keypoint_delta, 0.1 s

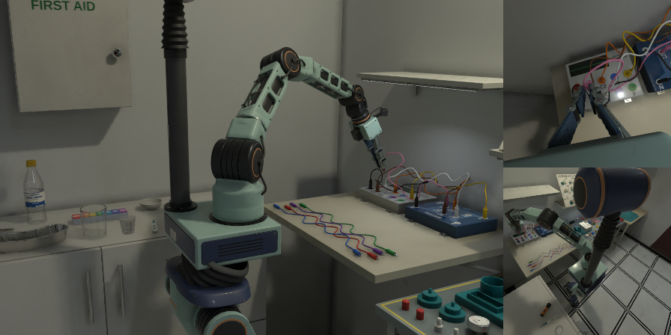R 458 410 1828, 45 87 21, 40 1 -92, 10. Base. Camera 555, 0 23 97, 100 0 0

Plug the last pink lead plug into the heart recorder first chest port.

R515528504512494495504494513
